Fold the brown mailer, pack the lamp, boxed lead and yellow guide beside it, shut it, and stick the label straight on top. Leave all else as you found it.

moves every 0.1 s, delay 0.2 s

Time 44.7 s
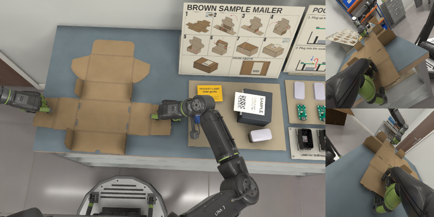C572 R504753320489599501401488509030t515516607i516578607m506543574r490540566l479539560e559701251 L382752330512599498401512509030t516484607i516422608m506457574r490460566l478461560e331691268

Rt501501500 Lt500499500
hold
hold
R496499498500499504500 L504501499500500503500t499498499
R497496498500499508500t500502499 L504502499501500506500t499497499
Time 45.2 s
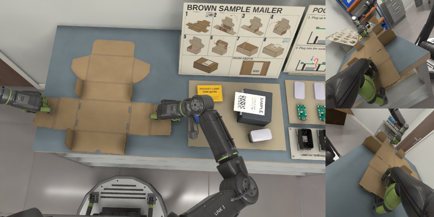C572 R504753320489599502401489509031t516515607i516578607m506543574r490540566l479539560e558701251 L382752330511599499401511509031t516486608i516422608m506457574r490460566l478461560e331691268

R498492498500500511500 L504501499501500505500
R498490498501500512500t500503499
R500489499501500512500t500501500 Lt499498499
R501489499501500511500t500499500
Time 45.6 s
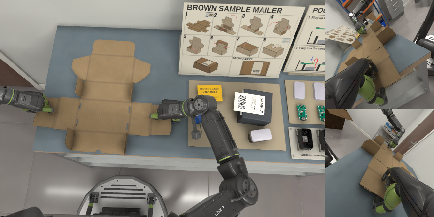C572 R503751320479598501403479508030t516516607i516578607m506543574r490540566l479539560e558702250 L383753330505600499400505509030t516484607i516422608m506457574r490460566l478461560e331691268

R500489499501500507500e502499499
R499489499e503496501
R499489500e502496502
R498488500e502496502
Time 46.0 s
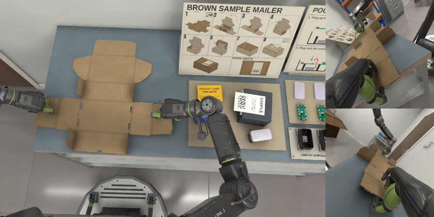C572 R502746320465594503407465508029t516516607i516578607m506543574r490540566l479539560e559703248 L383753330505600499400505509029t515483607i516422608m506457574r490460566l478461560e331691268

R494480499 L500499499t501501501
R492473499t499500500 L500498499500500499500
R495480500 L500498499500500496500t501502501
L499497499500500492500t500501500
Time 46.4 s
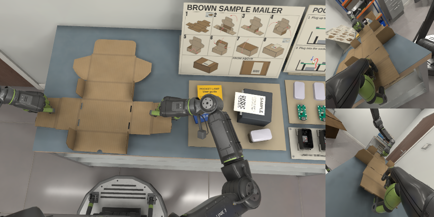C572 R501740320465593503407464508030t516516607i516578607m506543574r490540566l479539560e560701249 L383753330505600499400505509028t515483606i516422608m506457574r490460566l478461560e331691268

L499492499499500489500
R499499499 L499488499499500486500
L499486500499500484500e501502500
L499485499499500485500
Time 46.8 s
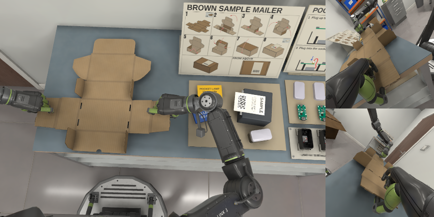C572 R500736320465594503407465508030t516516607i516578607m506543574r490540566l479539560e561700249 L383751330516599498402516508030t516484607i516422608m506457574r490460566l478461560e331692267

L501483499499500491500
L503481498
L506473499
L508471499
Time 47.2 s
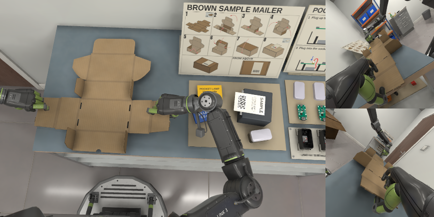C572 R499736320465594503407465508030t516516607i516578607m506543574r490540566l479539560e561700249 L384745330535594497407535508030t516484607i516422608m506457574r490460566l478461560e331692266

L506481499
hold
Rt501500500 L500499499
hold
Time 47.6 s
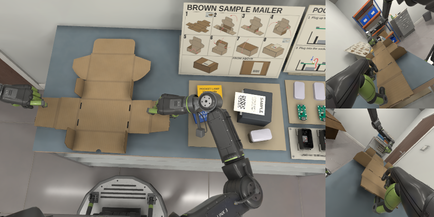C572 R499736320465593503407464508030t516516607i516578607m506543574r490540566l479539560e561700249 L387735330535594497407535508030t516484607i516422608m506457574r490460566l478461560e329689266

hold
hold
R508512500 L496514501
R515525500 L493528502
R513527500 L494529501
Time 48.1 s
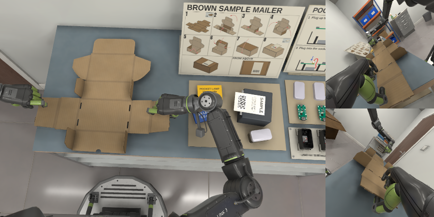C572 R500736320465593503407464508030t516516607i516578607m506543574r490540566l479539560e561700249 L386735330535594497407535508030t516484607i516422608m506457574r490460566l478461560e329689266

R506521499500500499500t499500500 L496522500501500501500
R501516499499500493500 L498516499501500507500
R500513499499500487500 L499512499501500513500e499494504
R502509499499500487500 L498508500502500513500e498493503
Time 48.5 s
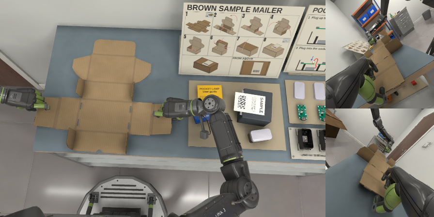C572 R504747321466594503406466508030t516516607i516578607m506543574r490540566l479539560e559703248 L384747331533594497406534508030t516484607i516422608m506457574r490460566l478461560e332694267

R505505499500500490500 L496504500501500510500e498494502
R506497499500500492500 L495497499501500508500
R505490499500500493500 L495491499501500507500
R503492498500500496500 L497493499
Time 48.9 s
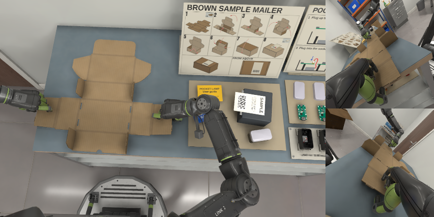C572 R506751321483599501402483508030t516516607i516578607m506543574r490540566l479539560e559701250 L382751331517599498402517508030t516484607i516422608m506457574r490460566l478461560e332692268

hold
R500499499
hold
hold
R500504499 L502503498
